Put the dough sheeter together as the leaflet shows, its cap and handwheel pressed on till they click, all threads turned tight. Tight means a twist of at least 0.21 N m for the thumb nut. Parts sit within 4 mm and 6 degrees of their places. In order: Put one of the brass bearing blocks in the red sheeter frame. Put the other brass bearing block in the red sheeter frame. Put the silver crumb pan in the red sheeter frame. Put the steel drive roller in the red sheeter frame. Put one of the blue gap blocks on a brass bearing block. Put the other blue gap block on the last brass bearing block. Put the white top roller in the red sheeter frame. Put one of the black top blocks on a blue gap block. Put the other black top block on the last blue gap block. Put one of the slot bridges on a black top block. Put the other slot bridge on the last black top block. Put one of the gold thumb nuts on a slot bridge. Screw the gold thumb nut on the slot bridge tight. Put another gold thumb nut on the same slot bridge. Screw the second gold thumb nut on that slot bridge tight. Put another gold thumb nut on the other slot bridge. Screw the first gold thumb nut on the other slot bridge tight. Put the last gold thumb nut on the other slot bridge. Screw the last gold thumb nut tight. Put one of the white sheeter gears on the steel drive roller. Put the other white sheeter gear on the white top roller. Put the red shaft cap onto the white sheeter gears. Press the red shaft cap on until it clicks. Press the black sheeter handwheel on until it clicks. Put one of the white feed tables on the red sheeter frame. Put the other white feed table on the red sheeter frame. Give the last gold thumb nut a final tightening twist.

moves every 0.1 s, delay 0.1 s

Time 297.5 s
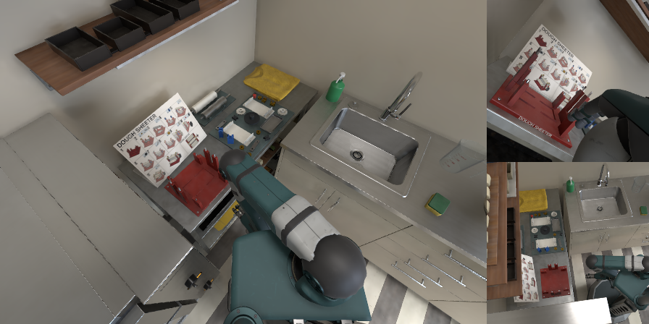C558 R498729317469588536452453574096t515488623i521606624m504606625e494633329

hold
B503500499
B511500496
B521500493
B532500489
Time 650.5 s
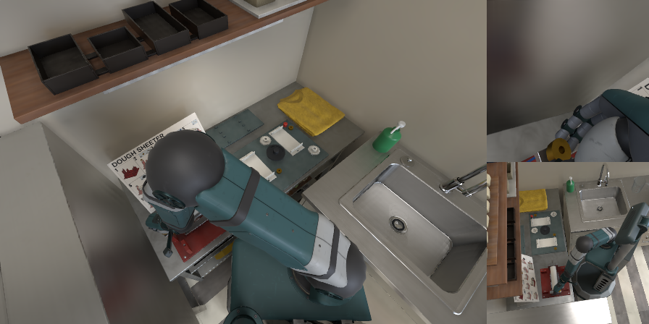C558 R428696299499600499407499536020t515529625i524565625m506562626e482560284

hold
Rt501508498
hold
hold
hold
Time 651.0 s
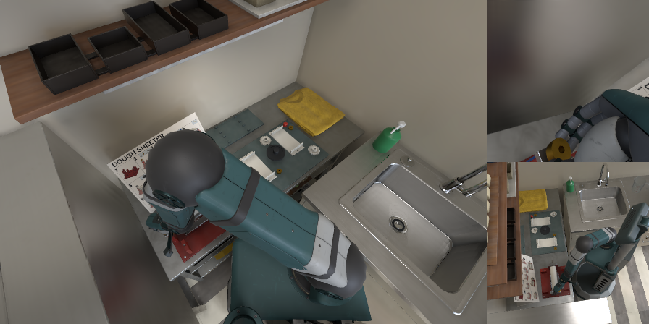C558 R428696299499600499407499536020t516529624i524565626m506562625e482560284

R501501500
R501502500
R500503499
R500503499t501506499i500496499m500498499
Rt500502500i500499500m500499500
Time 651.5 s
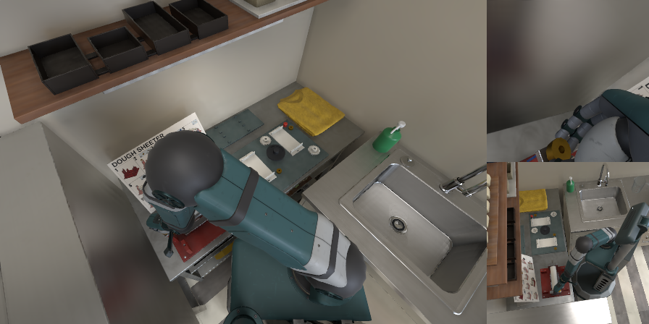C558 R428697299499600499407499536020t515529624i524565626m506562625e481560284

R501501499t500499500i500501500m500501500
Rt500497500i500503500m500503500
Rt501495500i500505500m500505500
Rt500495500i500505500m500508500
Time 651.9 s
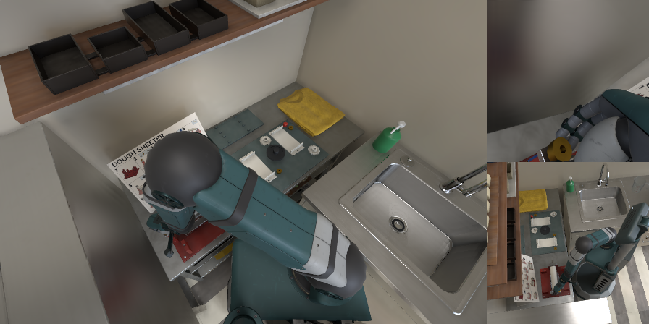C558 R428698299499600499407499536024t515527624i524568626m506565625e481561284

Rt500497500i500502500
Rm500503500
Ri500499500m500499500
R499499500501499499500
R499498499501497499500t500501500
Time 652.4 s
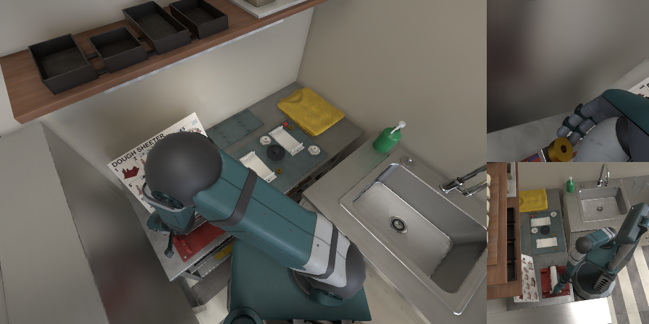C558 R428698299499600499407499536033t515523625i524571626m506571625e481561284

R499498499501498499500
hold
hold
hold
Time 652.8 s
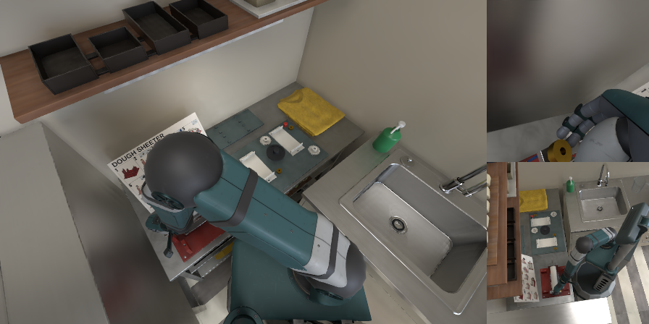C558 R428697299500600500406500533031t515524624i524570626m506570625e481560284

R504500509500502500500t500501500i500499500m500499500
R506499517500504500500
R500499515
R492499505
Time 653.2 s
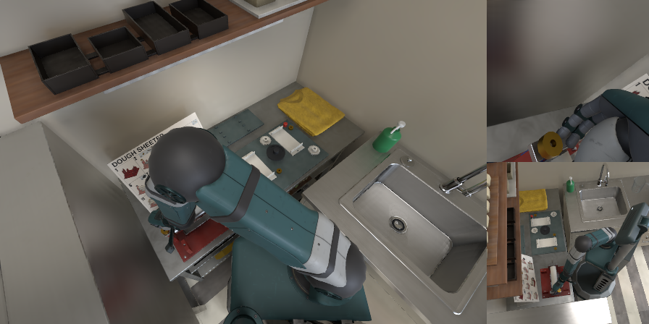C558 R429697303500600500407500537030t515525624i524569626m506569625e482560286

R487500485500496500500
R488500468500492500500
R501499470500494501500
R514500485t505505500
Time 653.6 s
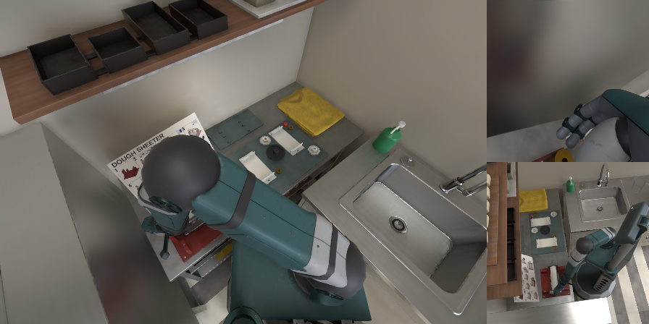C558 R425697296500600500405500530032t513522625i524569626m506569625e480561283

R520500512500504500500t501502500
R517500533500508500500
R502501530500507499500
R487501513500502499500i498494499m500496499
